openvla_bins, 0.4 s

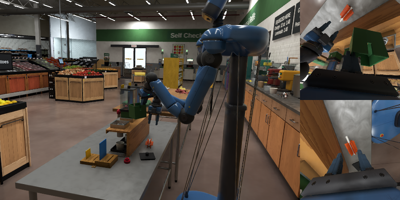R 23 170 1686, -15 99 7, 95 16 -25, 46. L -48 27 1558, -26 74 62, -85 14 -51, 3. Base. Camera 634, 3 -98 -18

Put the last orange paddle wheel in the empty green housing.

112 179 105 151 97 102 125 110 112 118 116 104 150 0 128 128 128
